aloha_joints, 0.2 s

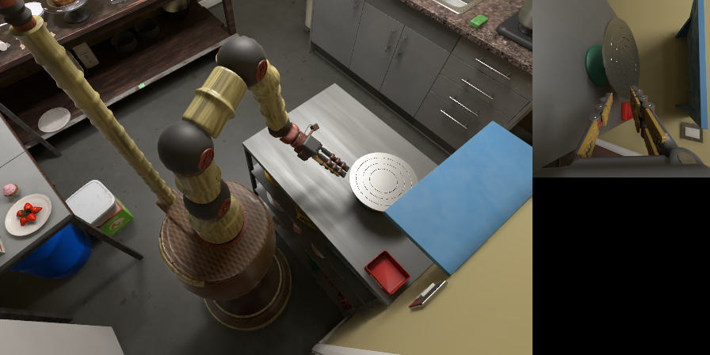R joints -9 3 63 99 94 -62 80, 466 -177 168, 20 -86 -46, -2 -48 88, 36. Torso joints 327. Base. Camera -89 -377 1146, 32 35 -88, 66 -75 -6
[-0.161, 0.049, 1.097, 1.729, 1.641, -1.089, 1.403, 0.27, 0.327, 0.000, 0.000, 0.000]

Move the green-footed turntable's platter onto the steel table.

[-0.232, 0.220, 1.126, 1.580, 1.635, -1.248, 1.438, 0.27, 0.327, 0.000, 0.000, 0.000]
